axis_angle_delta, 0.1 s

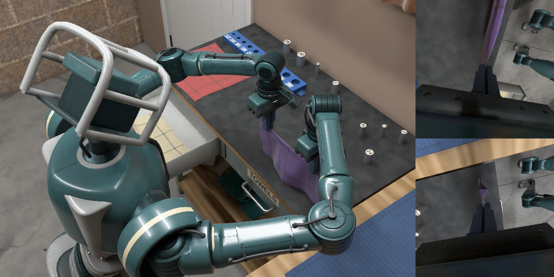R 507 -153 954, -1 0 -100, -100 0 1, 2. L 509 43 955, 0 0 -100, -100 1 0, 2. Base. Camera -117 -708 1884, 35 61 -71, 84 -54 -6

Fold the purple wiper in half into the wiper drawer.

right position: -2.2 0.1 0.1; rotation: -0.08 0.98 -0.16 0.2; gripper: 0.0
left position: -2.2 0.1 0.0; rotation: -0.08 1.00 -0.04 0.3; gripper: 0.0
